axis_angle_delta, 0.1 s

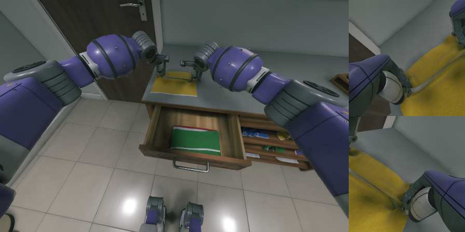R 696 -25 814, 2 0 -100, 100 4 2, 0, tips 16 45 121, 23 58 125, 5 57 124, -13 54 122. L 694 150 830, 1 0 -100, -100 10 -1, 0, tips 14 -47 121, 20 -58 126, 4 -57 125, -13 -51 122. Base. Head 8 56. Camera 176 10 1225, 55 8 -83, 14 -99 0

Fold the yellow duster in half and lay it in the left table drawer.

right position: 0.0 -0.1 0.6; rotation: -0.77 0.55 -0.33 0.1; thumb: 0.3 2.1 -1.1; index: -0.3 -1.6 -0.7; middle: 0.0 -0.7 -0.3; ring: 0.0 0.0 0.0
left position: 0.1 0.0 0.1; thumb: 0.5 -2.2 -1.1; index: -0.1 1.9 -0.8; middle: 0.1 0.9 -0.4; ring: 0.0 -0.1 0.0
base: 0.0 0.0 0.0
head: -0.1 -0.1
